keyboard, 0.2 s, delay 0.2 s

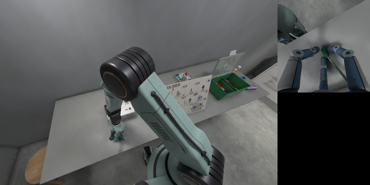R -124 705 111, 9 89 -44, -77 35 54, 29, tips 0 -22 147, 19 11 147, -21 12 148. Base. Camera 730, 0 82 57, 100 0 0

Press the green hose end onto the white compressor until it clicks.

> x18 thumb 0 4 0 index -3 -1 0 middle 4 -2 0
